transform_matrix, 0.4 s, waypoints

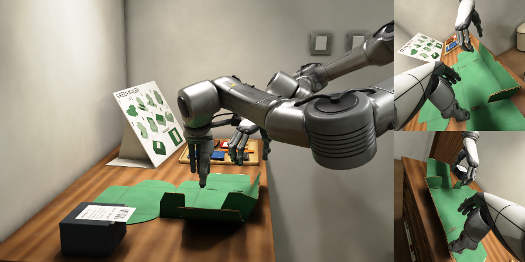R 529 -104 108, 1 1 -100, 81 58 1, 80, tips 11 3 134, 25 99 135, 6 99 135, -11 100 131. L 651 88 116, -1 0 -100, -14 99 0, 79, tips 11 -4 134, 25 -99 136, 6 -99 135, -11 -100 132. Base. Camera 538 1118 463, 12 -97 -22, -99 -12 -1
right matrix: -0.580 0.814 0.012 0.529 0.814 0.580 0.008 -0.104 0.000 0.015 -1.000 0.108; gripper: 0.080; thumb: 0.011 0.003 0.134; index: 0.025 0.099 0.135; middle: 0.006 0.099 0.135; ring: -0.011 0.100 0.131
left matrix: -0.991 -0.137 -0.006 0.651 -0.137 0.991 0.003 0.088 0.005 0.003 -1.000 0.116; gripper: 0.079; thumb: 0.011 -0.004 0.134; index: 0.025 -0.099 0.136; middle: 0.006 -0.099 0.135; ring: -0.011 -0.100 0.132
base: 0.000 0.000 0.000

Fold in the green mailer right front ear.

right matrix: -0.158 0.987 0.019 0.459 0.987 0.158 0.006 -0.141 0.002 0.020 -1.000 0.104; thumb: 0.011 0.004 0.134; middle: 0.006 0.099 0.136; ring: -0.011 0.099 0.131
left matrix: -0.991 -0.133 0.003 0.650 -0.133 0.991 0.001 0.038 -0.003 0.000 -1.000 0.044; gripper: 0.080; thumb: 0.011 -0.003 0.134
base: 0.000 0.000 -0.001
